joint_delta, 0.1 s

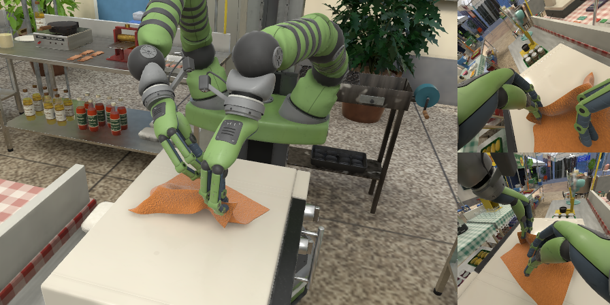R joints -32 45 -32 83 -106 -30 141, 775 21 328, 0 65 -76, 100 6 4, 20, tips 15 23 147, 23 59 144, 6 58 144. L joints -13 64 6 31 -30 59 11, 873 83 327, -8 1 -100, -99 12 8, 0, tips 14 -31 146, 25 -45 145, 6 -46 145. Torso joints 501. Camera 1397 217 722, -85 -20 -48, -26 97 5

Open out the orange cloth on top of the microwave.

R535521577508624521441495t500501500i500499500m500499500 Lt501487499i496510495m500505497
